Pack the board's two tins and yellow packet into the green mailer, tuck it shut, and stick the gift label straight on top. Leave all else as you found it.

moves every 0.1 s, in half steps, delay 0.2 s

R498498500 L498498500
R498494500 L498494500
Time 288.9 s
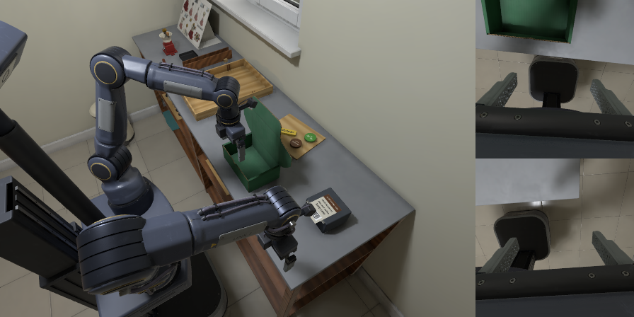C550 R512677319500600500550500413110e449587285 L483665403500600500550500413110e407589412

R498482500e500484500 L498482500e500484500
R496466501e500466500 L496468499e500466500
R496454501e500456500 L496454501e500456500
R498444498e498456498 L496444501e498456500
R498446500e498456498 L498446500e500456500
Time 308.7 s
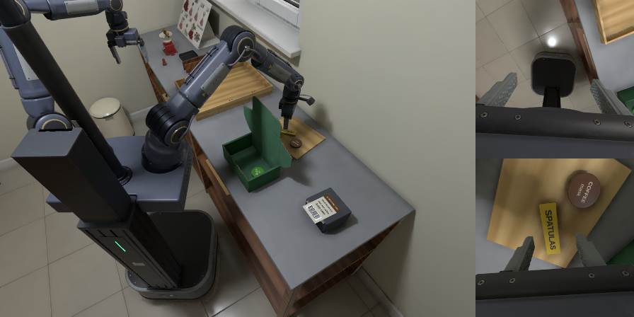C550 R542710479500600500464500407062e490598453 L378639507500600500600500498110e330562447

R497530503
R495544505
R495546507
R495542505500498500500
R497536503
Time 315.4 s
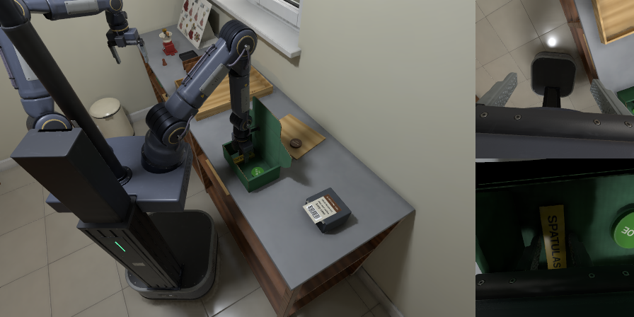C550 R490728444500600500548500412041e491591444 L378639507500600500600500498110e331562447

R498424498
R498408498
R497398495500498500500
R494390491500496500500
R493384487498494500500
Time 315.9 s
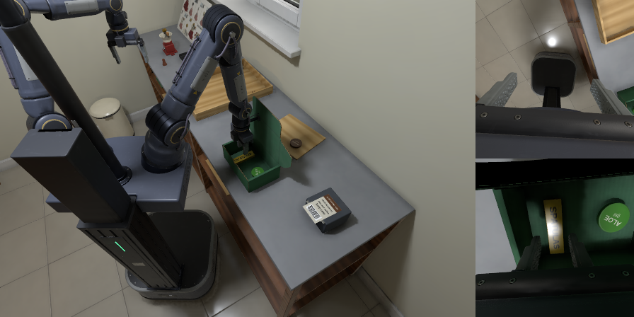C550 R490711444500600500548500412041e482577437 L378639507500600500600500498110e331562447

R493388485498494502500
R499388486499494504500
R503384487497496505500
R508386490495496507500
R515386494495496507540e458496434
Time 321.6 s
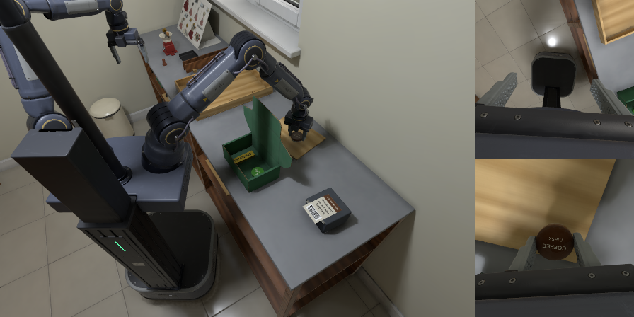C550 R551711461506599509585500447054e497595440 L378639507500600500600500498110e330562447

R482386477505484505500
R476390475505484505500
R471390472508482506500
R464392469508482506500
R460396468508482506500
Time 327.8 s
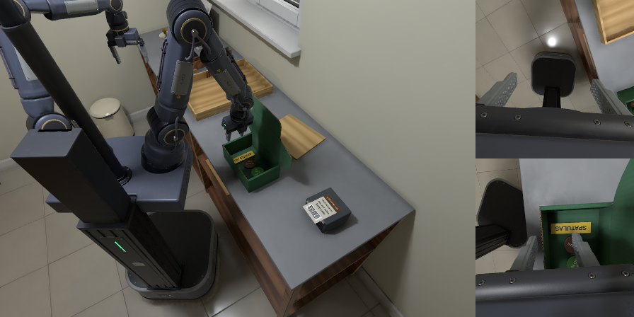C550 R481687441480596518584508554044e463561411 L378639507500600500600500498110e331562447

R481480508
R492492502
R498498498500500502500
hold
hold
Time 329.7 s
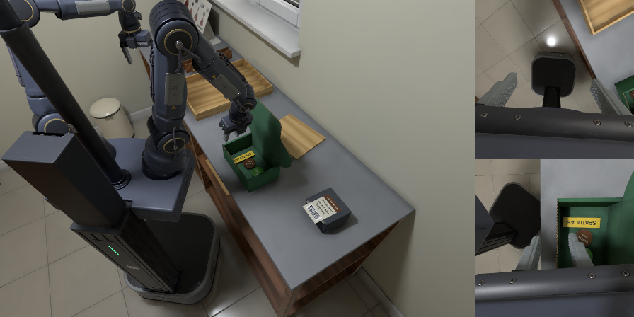C550 R481679428475594521583510554041e459559395 L393639502500600500599500485110e337562449

B484495427
B483495423
B483495422
B482496417
B481495415
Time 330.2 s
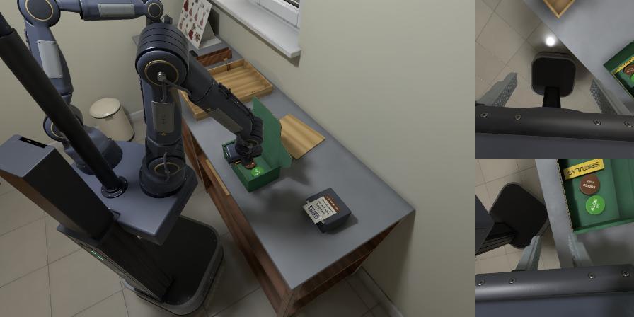C550 R487679393481594527594510531041e458559368 L422639487500600500592500460110e353562450

B481495416
B481495417
B482496419
B483496424
B484496427
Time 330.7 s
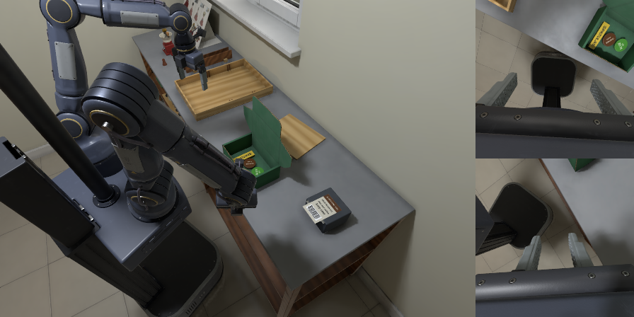C550 R483680351490594532599510501041e447559335 L449639460500600500575500434110e373562445

B486496433
B487496438
B488496446
B490497454
B493498465
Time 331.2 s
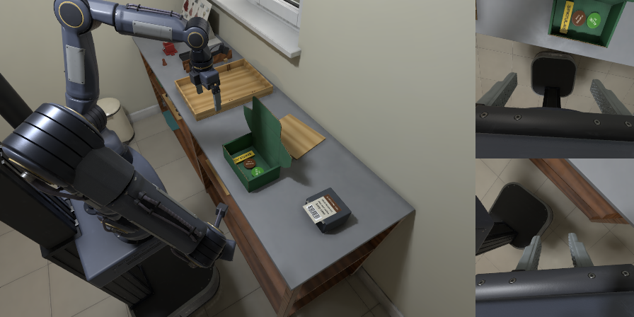C550 R470680319498594533597510477041e431559313 L465639434500600500557500417110e387562438

B494498472
B496498481
hold
hold
hold
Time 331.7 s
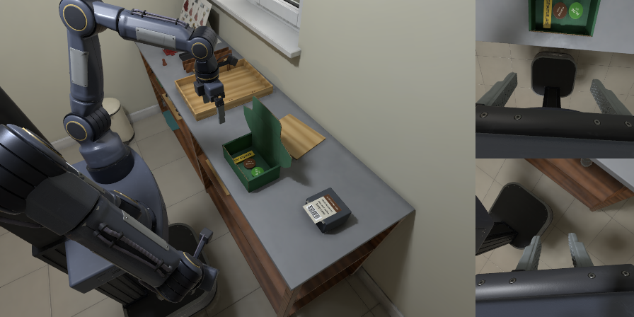C550 R463679307502594533594510466041e421559303 L469639421500600500547500412110e393562433

hold
hold
R512498516502496500500 L501502514500508498500
R531498536504492499500 L507506529499516496500
R552496558506488501500 L515508546499526494500
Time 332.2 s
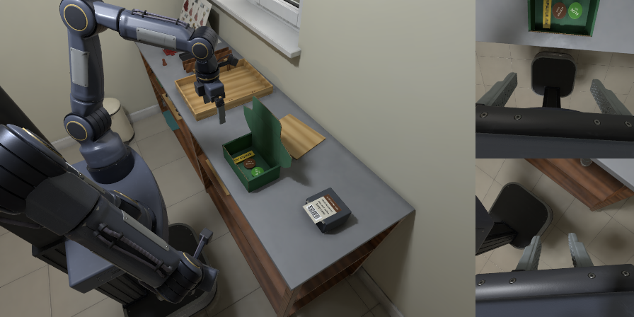C550 R463679307502594533594510467041e421559303 L469639421500600500547500412110e394562432

R564494572509484502500 L517510556499534494500
R572492580511480502500 L518512560499538494500
R572492582513480501500 L517512558498538492500
R570490582513478503500 L516510554498536492500
R571490584513478503500 L516508554498536492460
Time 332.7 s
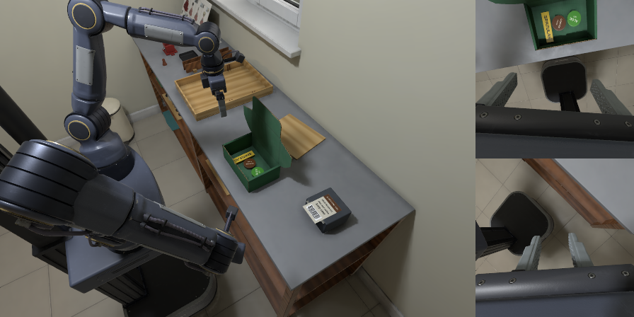C550 R479679324495592540597514481041e432562299 L474642434504600498520497402110e395564438

R570490582515478501500 L518508551498538492460
R570490582515478501500 L516508552498538492460
R571492584516478500500 L516510550498538492500
R573494584516478498500 L517514549498538492460
R572494582515478494500 L519518547498538492460
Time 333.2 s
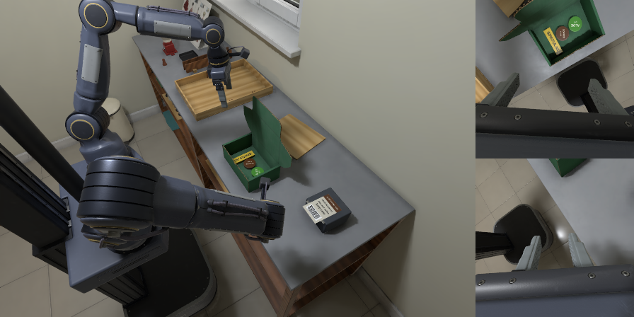C550 R499676346483586548598517503041e452571299 L479644448510599493485495401096e397568446

R572492582515478494500 L519520545499538494465
R572494582517478492500 L519522545499538494500
R575496583517476492500 L519524545500538492500
R570498582514478491500 L518526543498538492500
R571498584514478491500 L519528545499540494500
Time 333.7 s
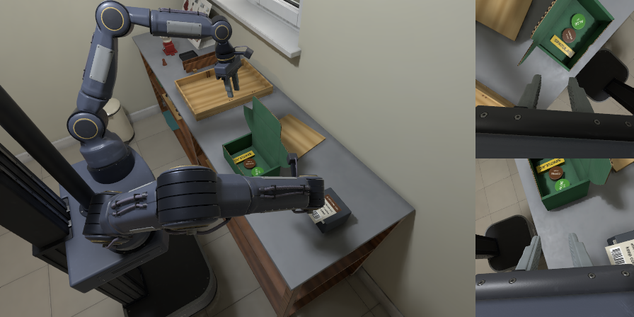C550 R519675369475579556596511526041e472585306 L485650461512598488452495413040e401575454

R569500585515478493500 L520532545499538494500
R564504582513480495500 L522536544499538494500
R547508569509486496500 L520540541499538494500
R526510551505490497500 L519544539499536494500
R510506526503496497500 L514540526499530494500
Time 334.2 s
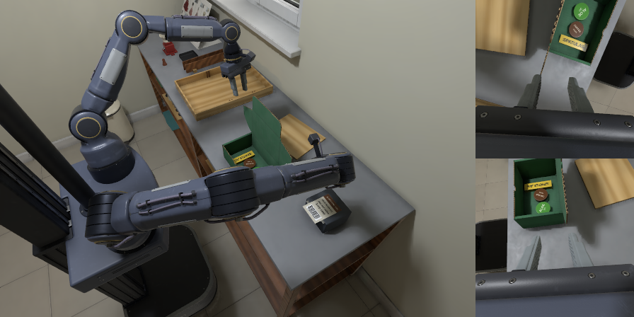C550 R537676390468574559589502546041e488605321 L491659472512598482424497435040e408585462

R502502508 L509532512501522494500
L502516502501512496500
L500504498
hold
hold
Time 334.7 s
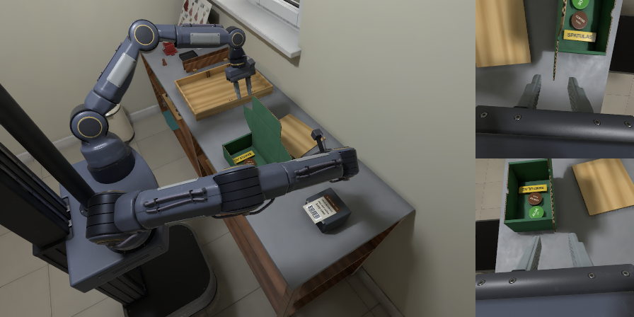C550 R539677395467573560587500549041e491612327 L494667477512597479412500452040e413594467

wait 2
R498498498 L496496499
L495496497
hold
R498496498
hold
R498498498
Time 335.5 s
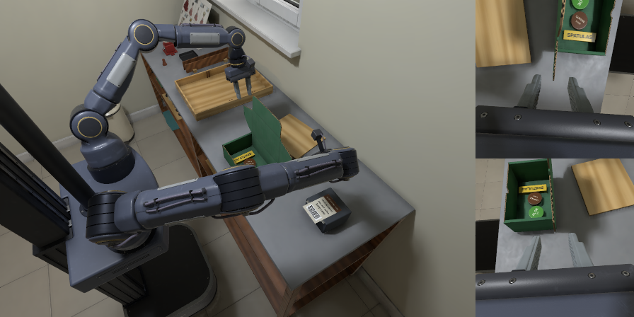C550 R539677395467573560588500548041e491612327 L494667477512597479413500452040e413594466

R495506505 L500508498
R489520517 L501526494
R484532528 L502544489
R479540534500498500500 L506556488500498500500
R479542536 L505556487
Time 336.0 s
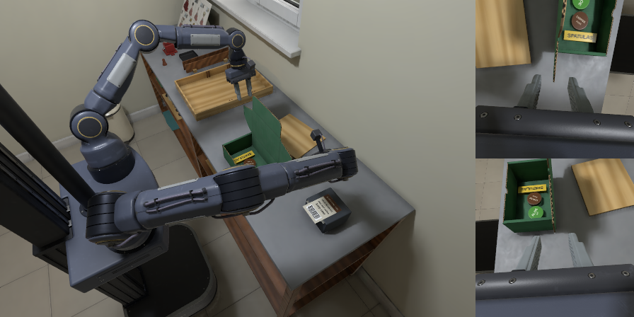C550 R539679397467573560588500548041e491612327 L494669476512597479413500452040e413595467

R481538533 L503552487
R483530526 L502542489
R486524522 L502536491
R489518515 L501524496
hold
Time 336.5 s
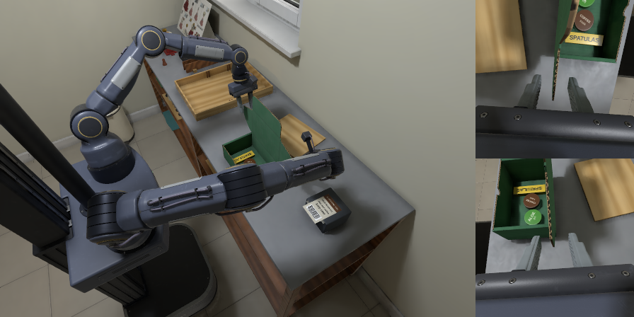C550 R534690405466573559587500549041e492617332 L496683473512597479413500451040e417600467

hold
hold
R498498498500500500460 L498498498500500500460
hold
hold
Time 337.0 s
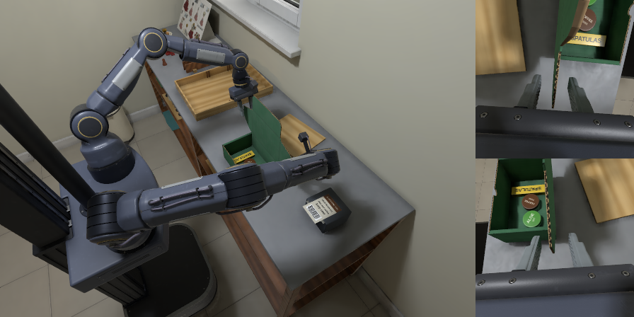C550 R533692407466573559587500549041e492618333 L496686473512597479413500451040e417601468

hold
hold
hold
R498498498500504500500 L498498498500494500500
R493498497500512500500 L493498497500486500500
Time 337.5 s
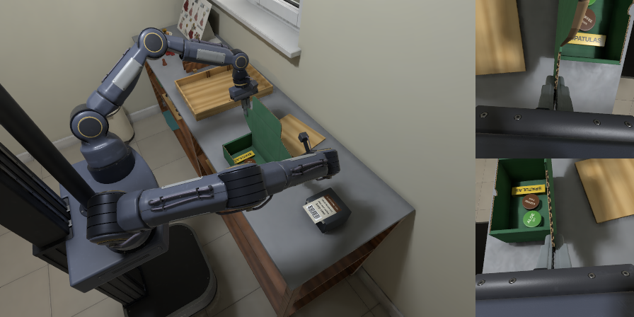C550 R533692407466573559587500549003e492618333 L496686473512597479413500451002e417601468

R488498494500524498500 L490498494500476500500
R482498494500534498500 L488498492500468500500
R480498492500538500500 L487498489500462500500
R480498494500538500500 L487498489500462500500
R480498494500538500500 L489498488500460502500
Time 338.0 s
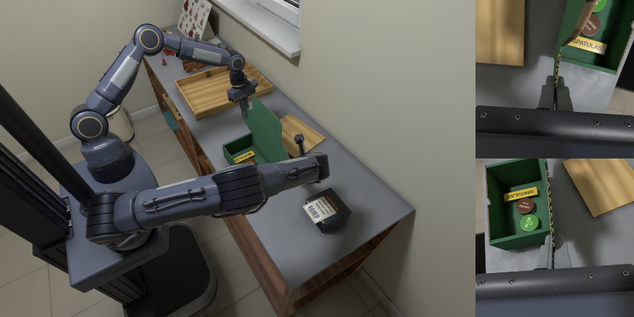C550 R531692406479573565595500531002e490611327 L495686471516597482424500435002e415598467

R479498497500538500500 L489498488500460502500
R479498499500538500500 L489498488500460502500
R480498501500540500500 L489498486500460502500
R480498503500540500500 L491498486500460502500
R480498503500538500500 L493498485500462500500
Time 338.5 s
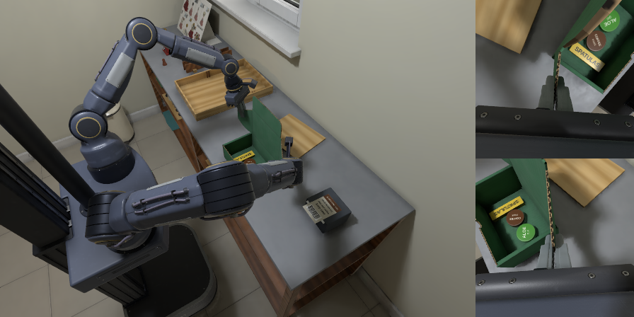C550 R526692405503573568600500496002e485600320 L492686468521597488453500412002e413590463

R481498504500538500500 L494498485500462500500
R481498504500538500500 L494498485500462502500
R481498506500538500500 L496498484500460500500
R481498508500538500500 L496498484500460500500
R482498510500538500500 L499498486500462500500
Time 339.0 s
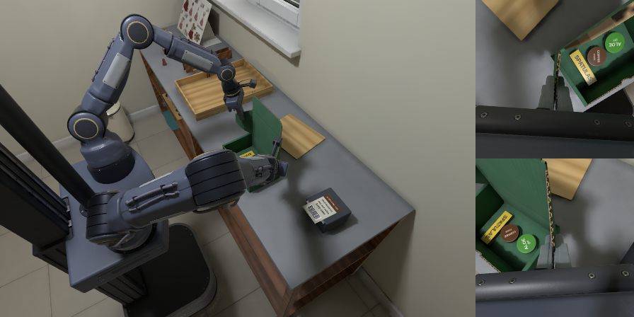C550 R521692406527573563592500460002e481593320 L491686465524597497487500401002e413585455

R482498510500538500500e493490541 L499498486500460500500
R484500512500538500500e495496542 L499498486500460500500
R484500512500538500500e496498546 L500498484500460500500
R487500513500538500500e495498550 L503500485500462500500
R487498513500538500500e494500553 L503500487500462500500
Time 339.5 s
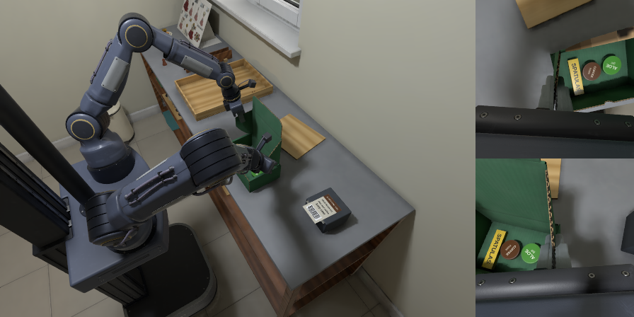C550 R517692409548573549571500430002e479589330 L491686461523597506523500403002e416581445

R487500513502534498500 L501500487502466498500
R488502509505530493500 L499500486503470493500
R486508501507520486500 L491506486507480486500
R485514495513508476500 L482510486513490476500
R484520491516502470500 L476516487518498471500
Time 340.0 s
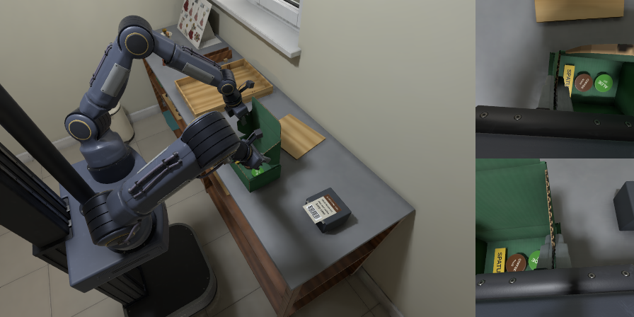C550 R514692412563570533546500411002e478590342 L492687458524596514552500415002e420580434

R484522491517500467500 L474518485518500469500
R486522491517500467500 L474522485517500467500
R486524491517500467500 L476524487517500467500
R488524492517502467500 L479524488518498469500
R490522494516502470500e518586533 L481522490516498472500
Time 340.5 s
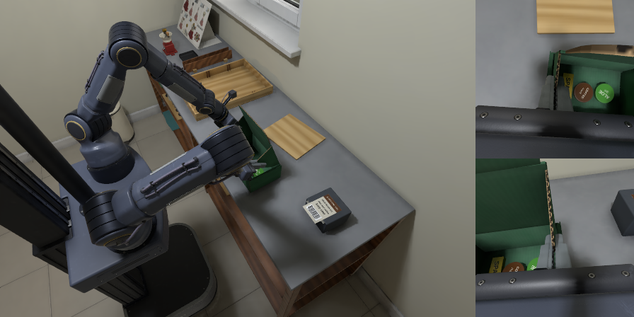C550 R511698410579544542545502411002e485604348 L487691454549582529553498415002e420577417

R493518495515500474500 L484520491513500476518
R495516497512500479500 L488516494512500481500
R496510499507502486500 L491512496508500488500
R496504499503502493500 L496504499503500495500
hold
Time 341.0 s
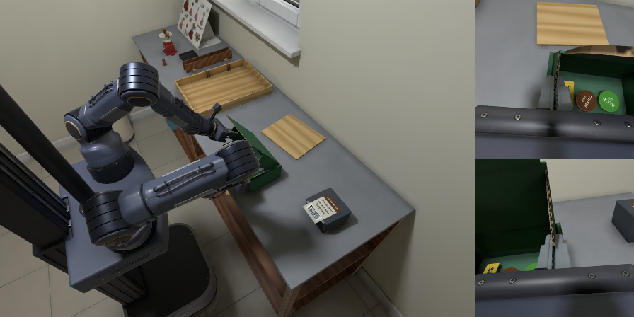C550 R509703409587519546546504411002e489624355 L483696452566564539553497415003e429590393

hold
hold
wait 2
L484486491
L467470481
L450450470
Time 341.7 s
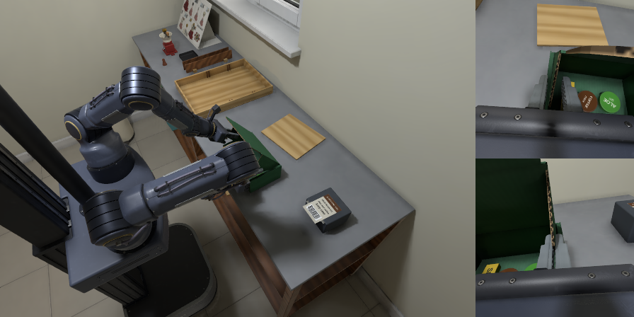C550 R508703409587517546546503411002e489626357 L483697452567563539553497415020e429592391

L444442464500502500500e435446466
L449442458501512506500e426438480
L462448458503522514500e426434507
L475454463506528519500e427432529
L481456463507532521504e427434541
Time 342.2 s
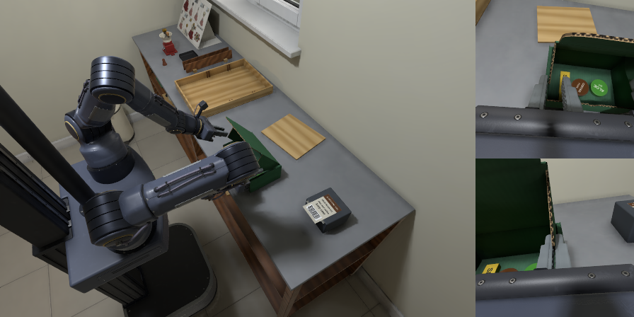C550 R508703409587517546546503411002e489627357 L472685444567564537550498413020e416580386

L486458464506532519500e428442553
L488458466504532519540e426446564
L492460467505532521500e431454573
L499456467507532521500
L504458472506532519500
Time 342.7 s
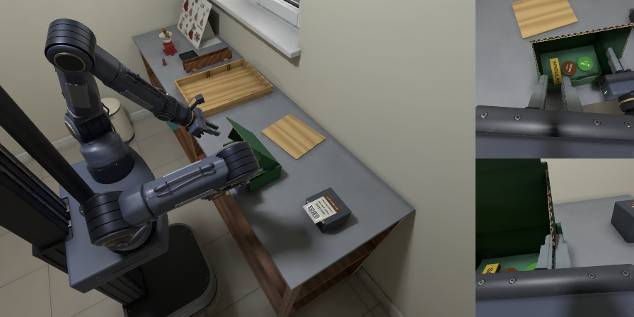C550 R508703409587517546546503411002e489627356 L467674434563574523523510403020e396564397

L511460477504532519500
L516460482504532519500
L521462485506532519500
L526466486506532519500
L530472489504532519500
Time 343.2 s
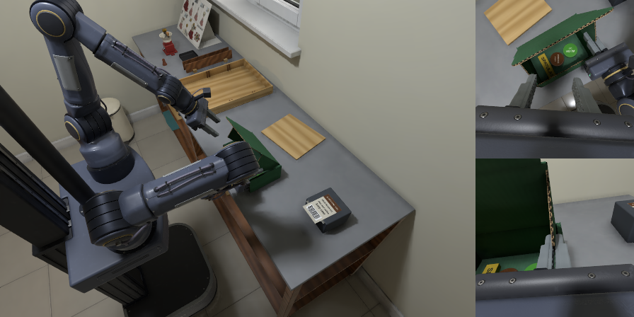C550 R508703409587518546546503411002e489626356 L469663427553584509491517402060e383557422

L534476494505532521500
L536480498505532521500
L539484499504532519500
L538490504504532519500
L541496507507532521500
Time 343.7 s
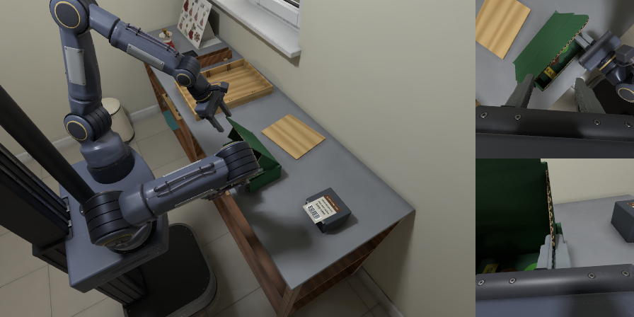C550 R508703409587518546546503411002e489626356 L478656426538593501460517410060e389561434

L541502509506532519500
L542510511506532519500
L538516514506532519500
L536524514506530519500
L534532515506530519500
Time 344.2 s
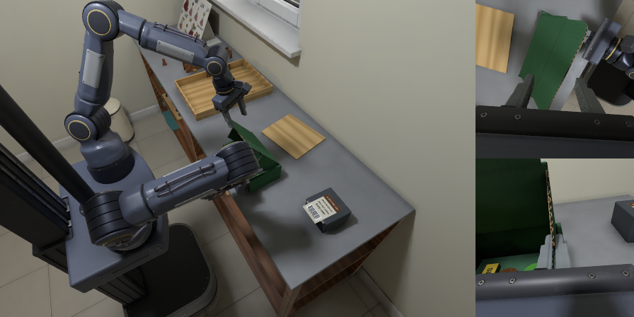C550 R508703409587518546546503411002e489626357 L489655428519598497432511427060e405569437

L525540513504530519500
L517546512504526518500
L503544503504516509500
L488542494e510508491
L477542489502500498500
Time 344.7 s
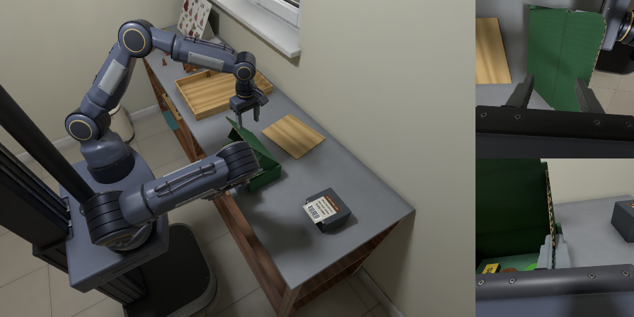C550 R508703409587518546546503411002e489626357 L497665431501600499414500448060e422583437

L477542489501500496500
L484546491503500495500
L491550498505500493500
L503552503504500491500
L512550509506498488465
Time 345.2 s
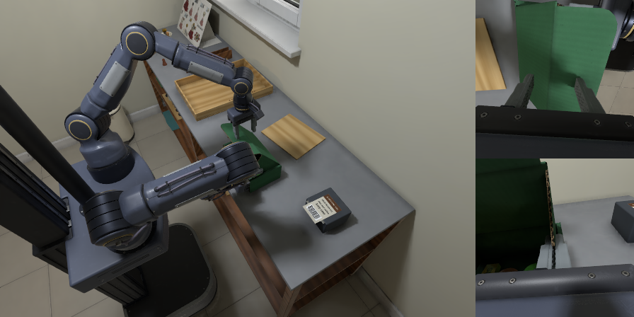C550 R508703409587517546546503411002e489627357 L493676429501600501413501451061e423583436

R498498500 L522542514508498488500
L524532513506500490500
L514518509505500493500
L507508505
hold
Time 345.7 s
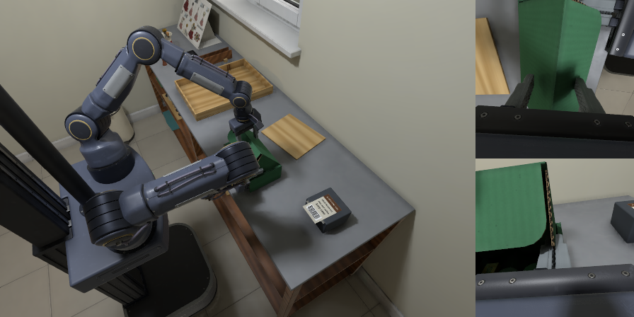C550 R509703409588517545545503411002e489627357 L497687431508600505413509451054e426586435

hold
hold
L497502497498500500496
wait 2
R498498500500500500518
hold
L495502497
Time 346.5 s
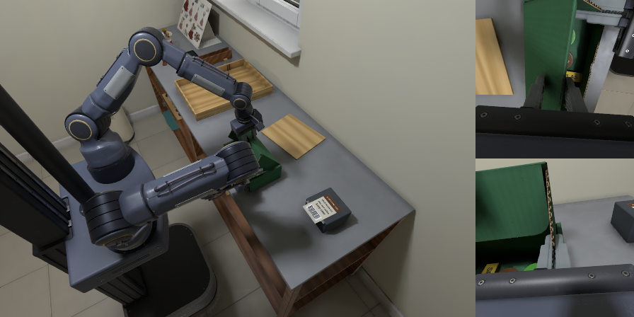C550 R508703409587517545546503411002e489627357 L498688432510599506413512451029e426587435

hold
hold
hold
R488496492
R469492482
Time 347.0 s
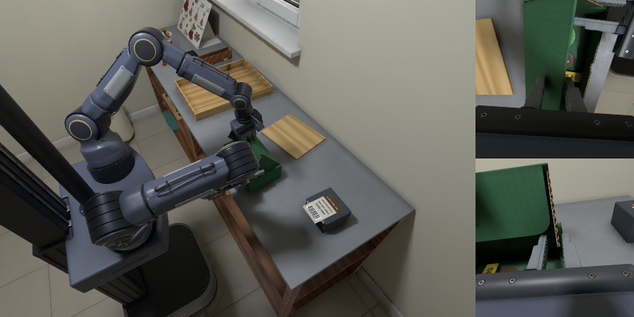C550 R508703409587517545546503411020e489627357 L498688432510599506413512451028e426587435

R449488473 L495504497502500498500
R434486464 L490508494505500493500
R446482451 L486514493509500484500
R487478442 L483522489513498476500
R520474434 L481526488516498472500
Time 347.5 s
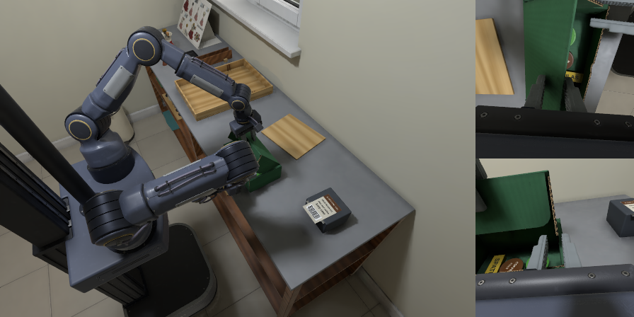C550 R499701404587518545546503411020e488627358 L497688432513599508414515452027e426585434

R529472432 L481528488516500472500
R526474436 L481530488516500472500
R522478446 L479530488516500472500
R516486461 L475530487515500474500
R506492482 L472528486513500476500
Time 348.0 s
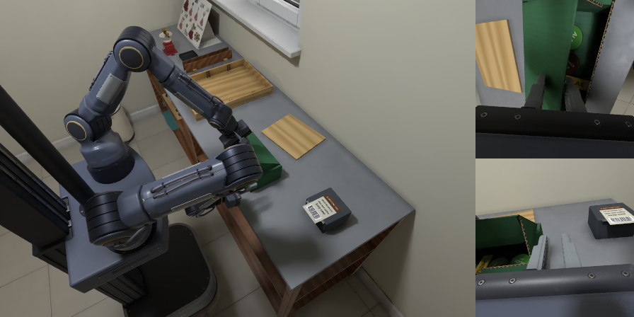C550 R501695388587517546546503411020e490619347 L493695429537591521421543455027e423580415

L476522487514500478523
L484516493512500481500
L491510498508500488500
L496504501503500495500
hold
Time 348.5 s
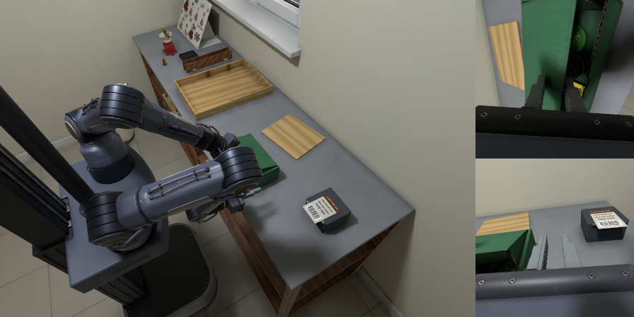C550 R504693382587517545546503411020e490616343 L488701426555577531433563462027e421595373

hold
L498500500500500500497
hold
L498500500500500500496
hold
hold
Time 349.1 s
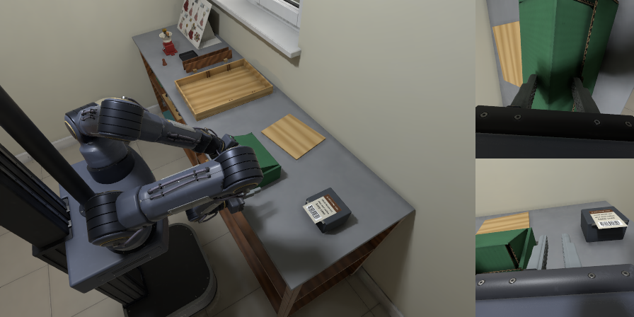C550 R504693383587517545546503411020e490616343 L488702426557576532434565463049e421598369

R503494493507502505500 L493504497497500507507
R510490481514502509500 L491504496493500514518
R516484472522504515500 L488504494486500522500
R521480466527506520500 L486504493482500529530
R523478464530508522500 L487502495480500531500
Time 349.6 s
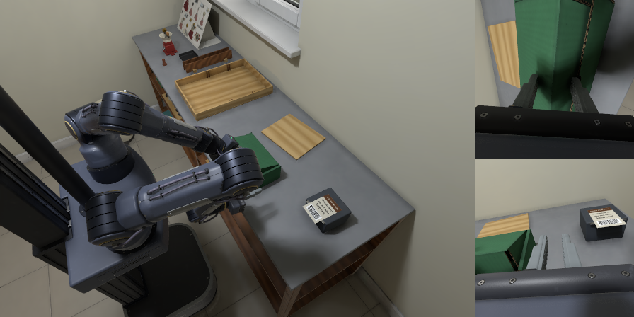C550 R505692381587518545545509411020e491615340 L487703426553579531431561461048e422594374

R524478464532508521530 L488496494480500531521
R523480464534508521500 L487496495482500531500
R523482464534508521500 L486500493484500528500
R523482466531506520500 L486514493488500519500
R523484468531506520500 L488528494
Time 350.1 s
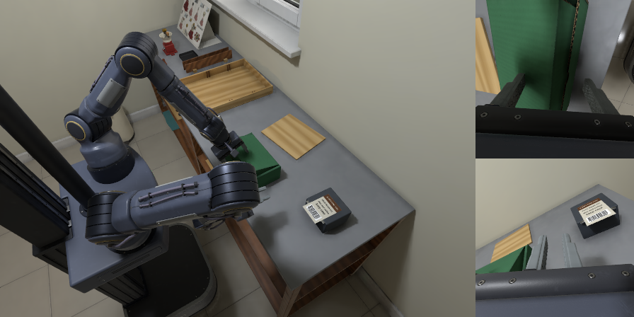C550 R511687371586522545534541415028e488605322 L484703424529594517418534454086e425582417

R526488469532506521500 L490536494
R526490471530506522500 L493532497
R527492473532506523500 L496526499
R527496475532504523500 L494524499
R532502476530504524500 L494526499
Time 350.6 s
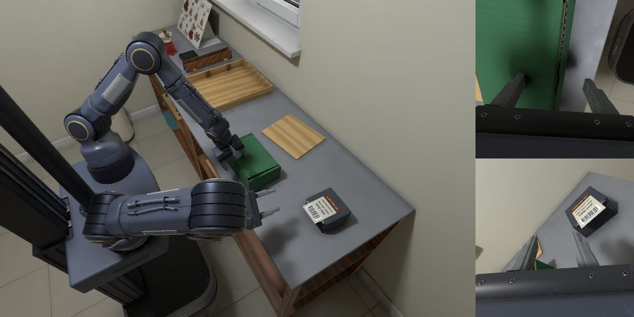C550 R518684363585526547518569430050e482597307 L483709423521597513416525452087e428586423

R534506480530504524500 L494522499
R535508482531506526500 L494506499
R533510484531506526500 L494486499496500509460
R531512485528504524500 L501460504495500507460
R531514485530504524500 L510436510497498505460
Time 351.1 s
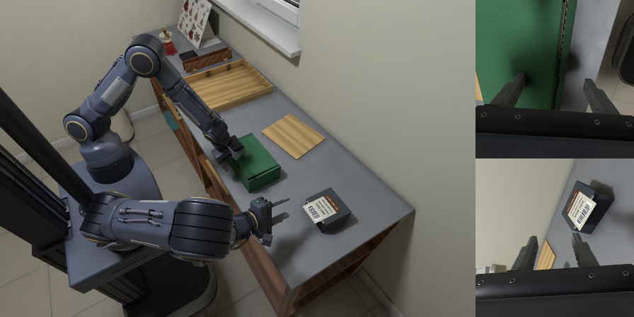C550 R527685357581530551497588452050e477595297 L483709423524596514416527452087e428586421

R532518487530506524500 L528432524493488506460
R532522488528506522500 L545440537490476509460
R527522494523504519500 L555450545488468511460
R518518498518504514500 L555460543488468511460
R508510500 L553466543488468511469
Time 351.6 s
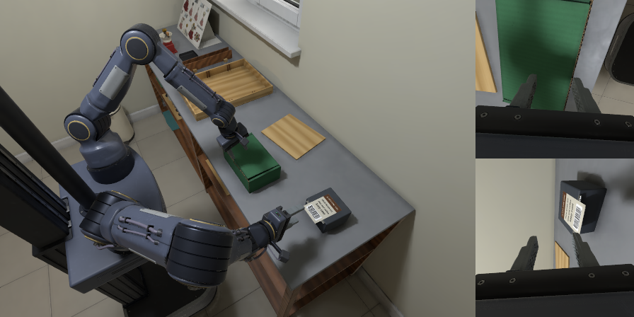C550 R537690353576533556475594478050e476600289 L488696427517598511420520444045e424583432

R500502502502500502500 L548470547490468510500
L544470549490468510500
L543470552492470510500
L534476541494476508500
L524482533495484505500
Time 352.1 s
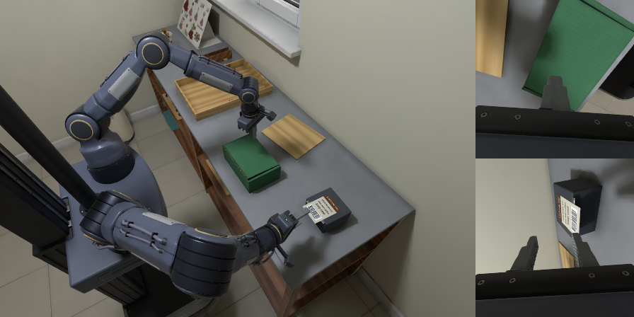C550 R539693353575534557469594486050e477604287 L503687439504600503439505421000e430593439

L513490520498492500500
L502496508
hold
L496498501500500500500
hold
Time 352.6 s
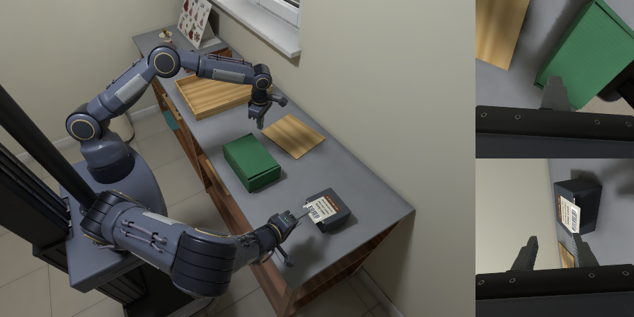C550 R539693353575534557469594486050e477604287 L509683446500600500449500414000e434601440

L498500500
hold
hold
hold
R496498501 L497498503
